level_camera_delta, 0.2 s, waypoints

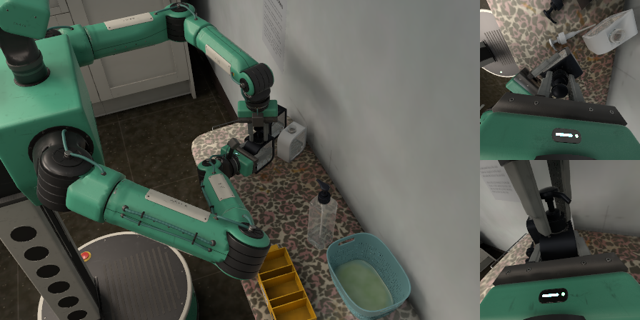R 1 1032 1042, 68 20 70, 72 0 -70, 50. L -4 982 1037, -1 100 0, 100 1 -2, 31. Base. Camera 1882, -4 72 69, 100 6 0

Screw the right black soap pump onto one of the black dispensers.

R500499501500500500490 L500500499499558499469 B500500500
